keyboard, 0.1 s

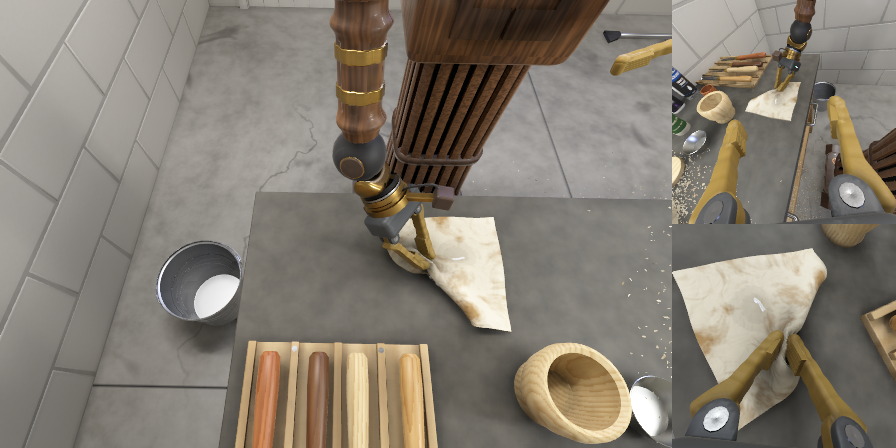R 145 526 216, 53 75 -40, -60 0 -80, 4. L 413 316 357, -84 43 -33, -38 -4 92, 100. Camera 1378, 1 89 46, 100 -1 0

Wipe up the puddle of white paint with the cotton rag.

R> x2
